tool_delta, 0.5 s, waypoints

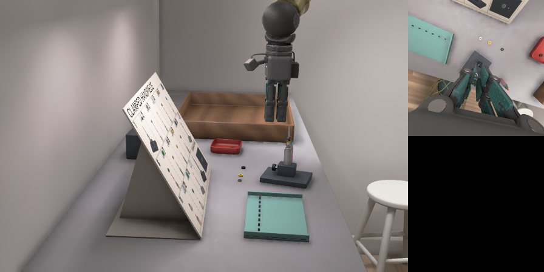R 183 317 1302, 0 100 0, 2 0 100, 12. Camera 497, 0 28 96, 100 -2 0

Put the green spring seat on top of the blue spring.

R488508509499499500497
